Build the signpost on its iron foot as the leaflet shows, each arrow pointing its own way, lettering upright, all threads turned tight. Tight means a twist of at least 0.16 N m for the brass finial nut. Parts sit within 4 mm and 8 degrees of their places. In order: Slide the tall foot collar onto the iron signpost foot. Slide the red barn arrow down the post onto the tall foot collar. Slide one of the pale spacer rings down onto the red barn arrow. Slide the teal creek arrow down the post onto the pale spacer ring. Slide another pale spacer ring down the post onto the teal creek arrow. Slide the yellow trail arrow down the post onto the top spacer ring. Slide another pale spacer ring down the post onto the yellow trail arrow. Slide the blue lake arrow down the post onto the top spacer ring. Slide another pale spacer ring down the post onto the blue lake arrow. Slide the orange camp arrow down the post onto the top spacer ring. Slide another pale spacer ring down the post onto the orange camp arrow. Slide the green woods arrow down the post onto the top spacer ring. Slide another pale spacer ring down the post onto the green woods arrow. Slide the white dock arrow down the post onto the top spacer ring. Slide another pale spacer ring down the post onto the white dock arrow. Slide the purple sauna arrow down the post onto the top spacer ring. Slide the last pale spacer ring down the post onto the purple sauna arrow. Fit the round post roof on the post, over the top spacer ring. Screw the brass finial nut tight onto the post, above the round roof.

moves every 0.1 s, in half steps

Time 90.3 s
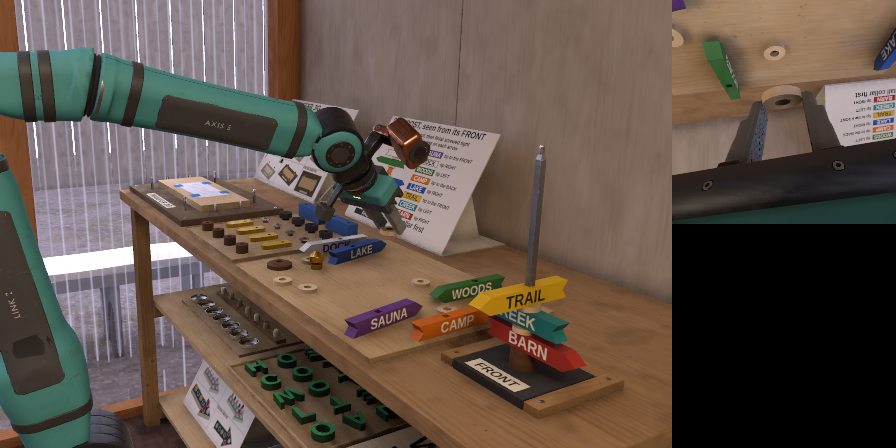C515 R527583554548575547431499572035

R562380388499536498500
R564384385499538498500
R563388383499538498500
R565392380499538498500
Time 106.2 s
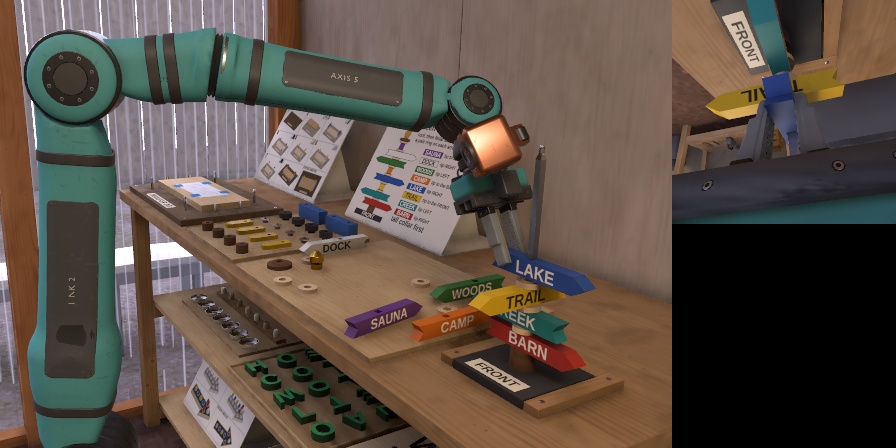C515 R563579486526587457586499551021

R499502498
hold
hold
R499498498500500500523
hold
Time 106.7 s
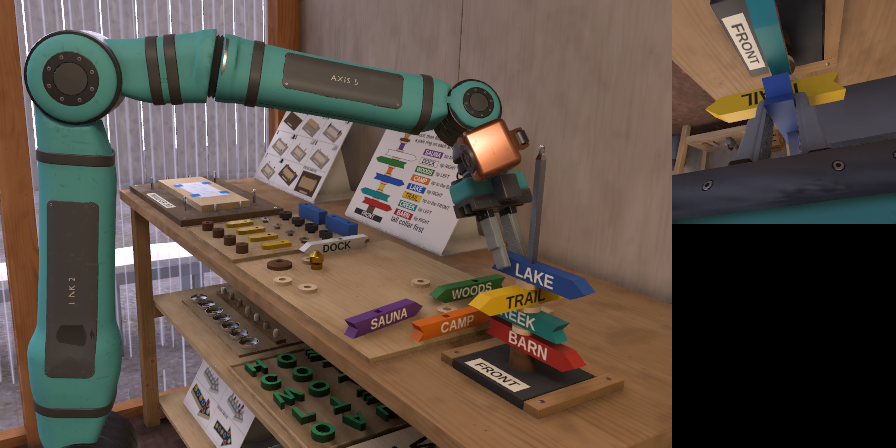C515 R563580486526587457586500551022

hold
hold
R495480507
R491450518
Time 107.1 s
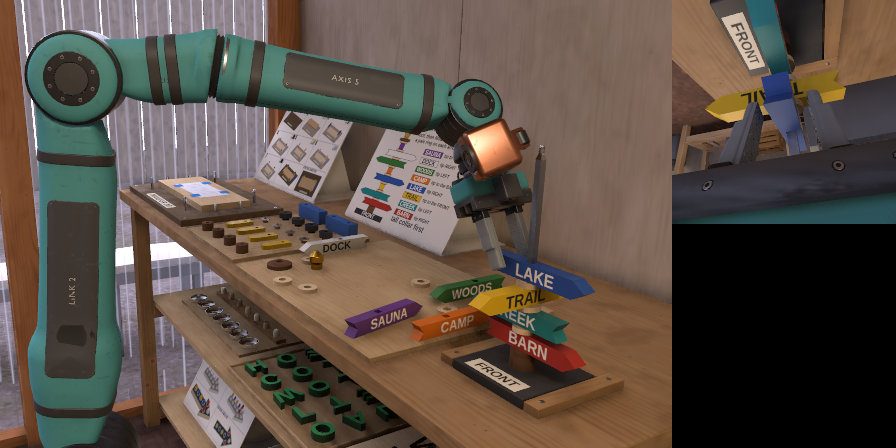C515 R563579486526587457586500551044

R480430545500496500500
R466434585499492498500
R453458617496482498500
R447490637493470495500
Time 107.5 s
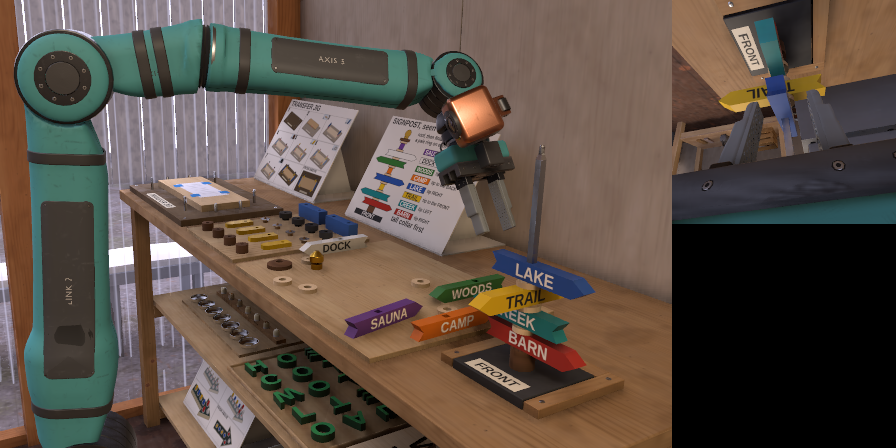C515 R558569500529586457583500555044

R447514643491460494503
R450530643493454493500
R451542643492452491509
R453550639494452490500
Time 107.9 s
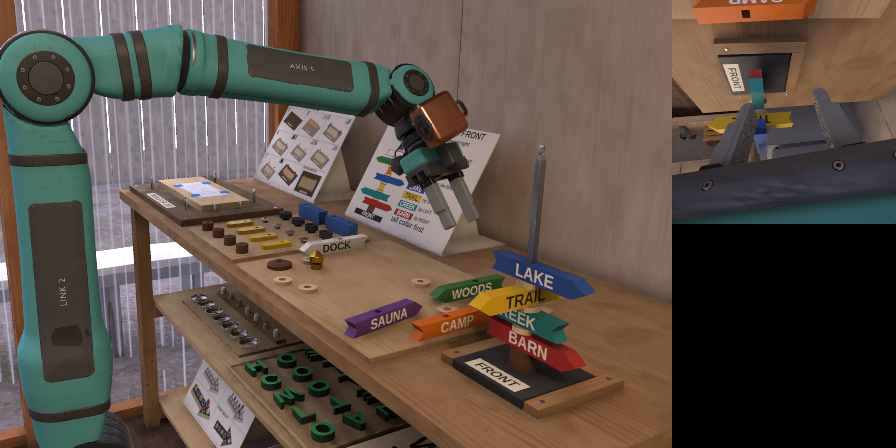C515 R550574523543582461567500574056

R452556639493452490504
R454560638494450492500
R457566638497450491500
R458570635497450488500
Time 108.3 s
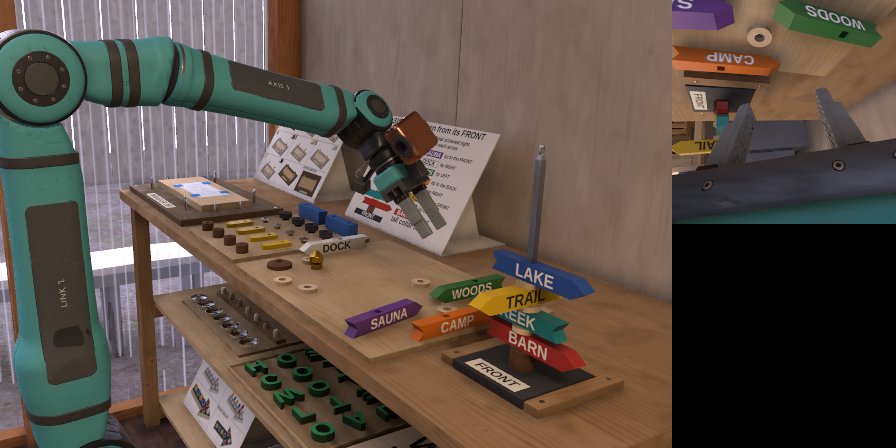C515 R543584546556578472544501590060

R461578629498456490500
R466586622499464492500
R475590603499476494500
R487586575502486496500
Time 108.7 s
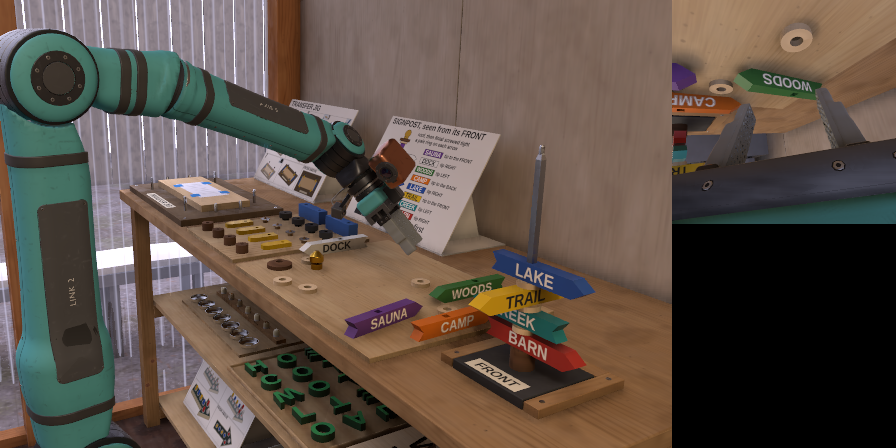C515 R538598565564574482527501596060

R497568544
R500540520
R500516506
hold
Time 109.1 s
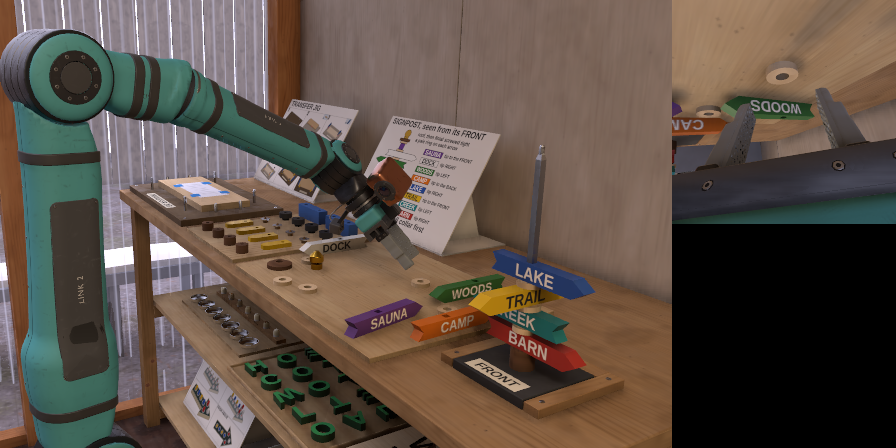C515 R538605569565574483525500597060

hold
hold
R512520496
R526540493
R534554491
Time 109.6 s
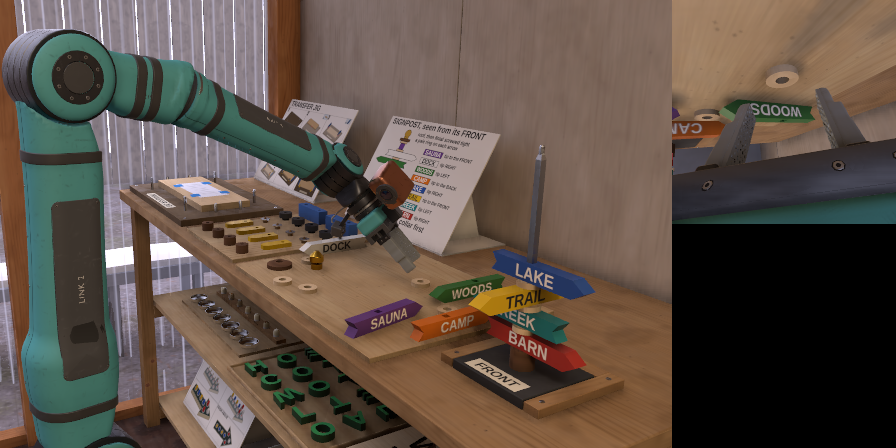C515 R540608569565574484525500597060

R532550491
R518532492
hold
hold
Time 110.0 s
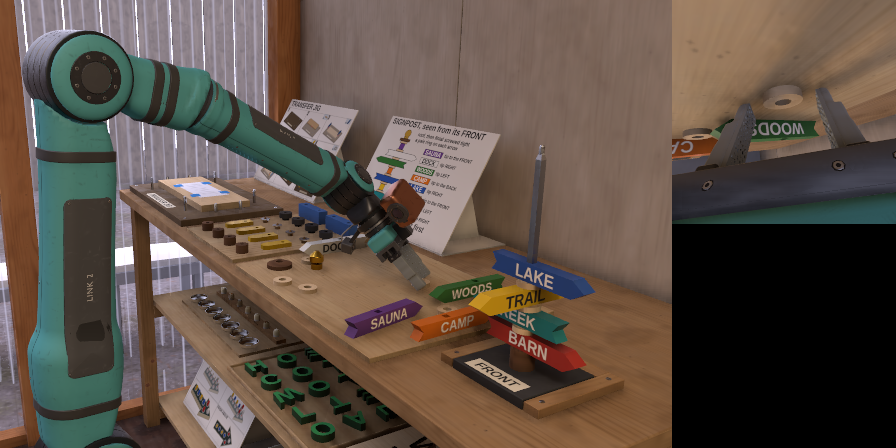C515 R544615568565574484525500597060

hold
hold
R500498498500500500460
R500498498500500500460
R500498498500500500460
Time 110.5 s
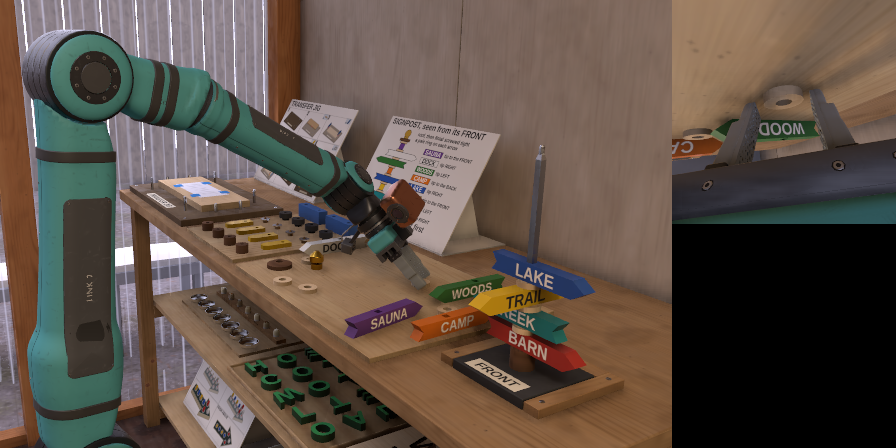C515 R544615568565574484525500597049

R498496500500500500462
R498492498
R500470496
R502442488
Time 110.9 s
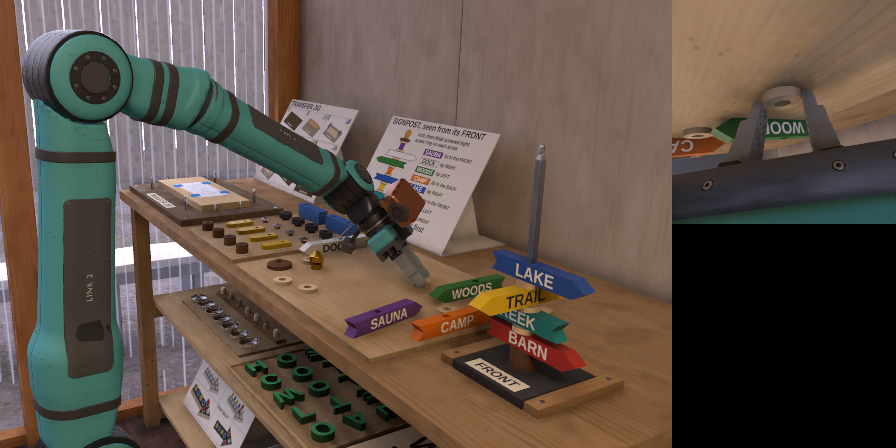C515 R544614568565574484525500597035

R507406472
R511380454
R517366434
R520364420
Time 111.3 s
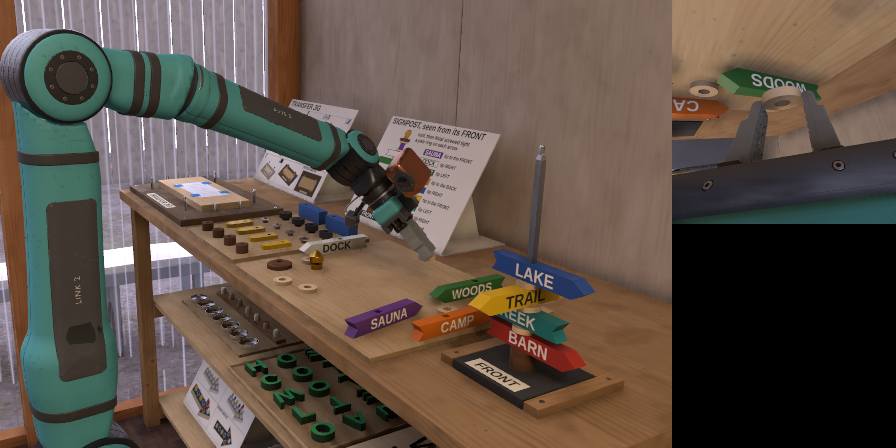C515 R546597562565575484525500597035

R524368409
R527372403
R527378397
R527382391
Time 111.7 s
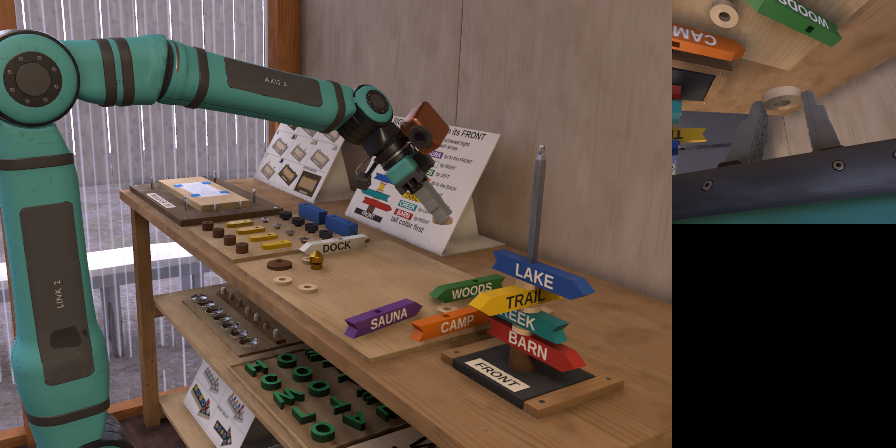C515 R550576547564575484525499597035

R529384387
R532386385498500498500
R532390381
R532394379
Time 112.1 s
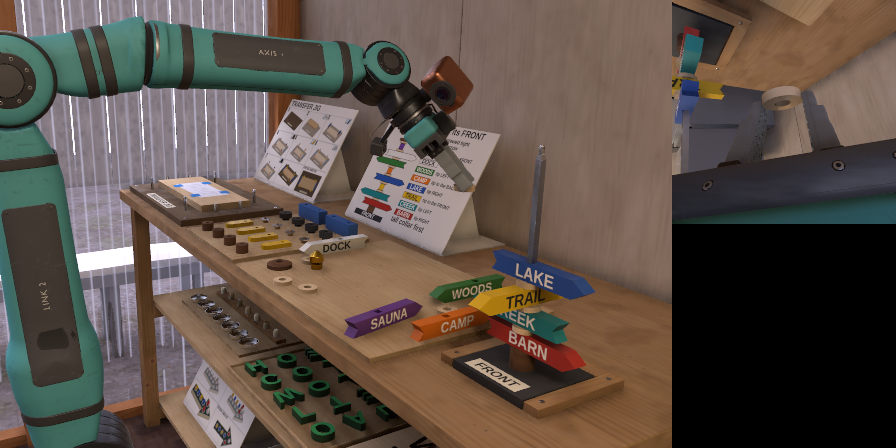C515 R555558528564575484524500597035

R532398377
R532402375
R534406371
R534412367
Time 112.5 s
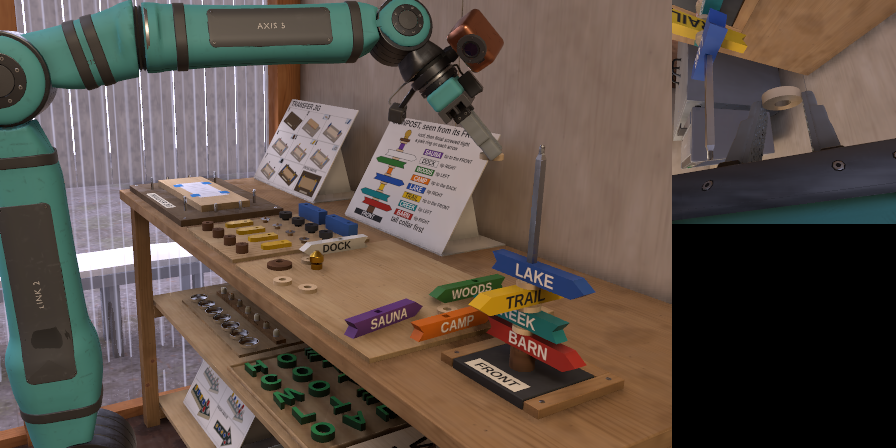C515 R561541508565575484524500597035

R536424365
R534438369
R530462383
R523480405
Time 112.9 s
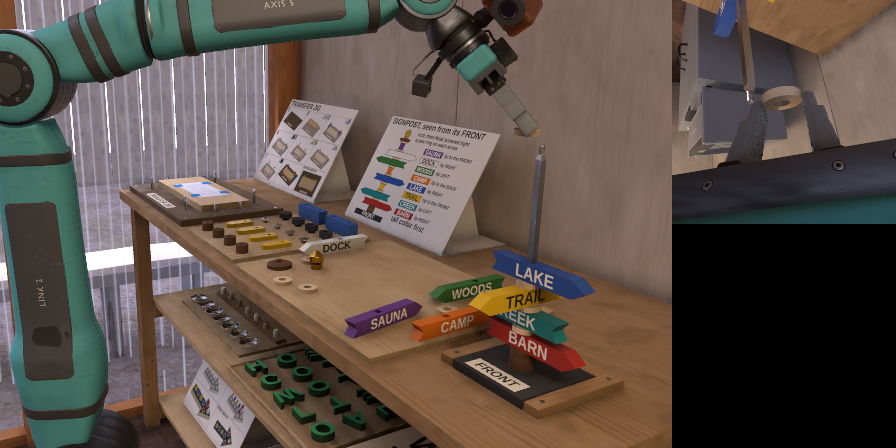C515 R567531486565575484524500597035

R514494438
hold
hold
hold
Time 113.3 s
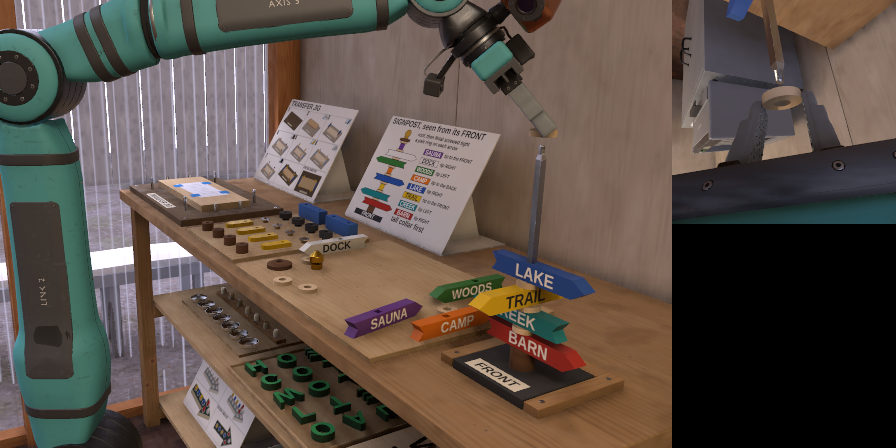C515 R569530478565574484525500597035

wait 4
R496496502
hold
hold
R498506500502500500500
R498516500
